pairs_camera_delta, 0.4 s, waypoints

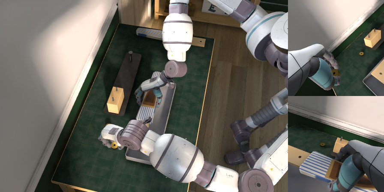R 24 36 1687, -5 79 61, -97 -19 16, 68, tips 21 12 153, 29 101 155, 6 100 155. L -118 205 1376, 2 58 81, 86 40 -31, 21, tips 22 -40 153, 31 -80 154, 5 -83 154. Base. Camera 1503, -2 -58 -82

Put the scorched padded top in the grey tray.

R: position x=+26 y=+48 z=+0 rotation rx=-0.4 ry=-0.1 rz=-0.2 grip=-15 thumb thumb_x=+4 thumb_y=+36 thumb_z=-5 index index_x=+0 index_y=-22 index_z=-4 middle middle_x=+0 middle_y=-13 middle_z=-3 | L: position x=+0 y=-2 z=+0 grip=-14 thumb thumb_x=+2 thumb_y=-23 thumb_z=-8 index index_x=-1 index_y=+15 index_z=-5 middle middle_x=+1 middle_y=+8 middle_z=-3 | base forward=+0 left=+0 turn_left=+0.0
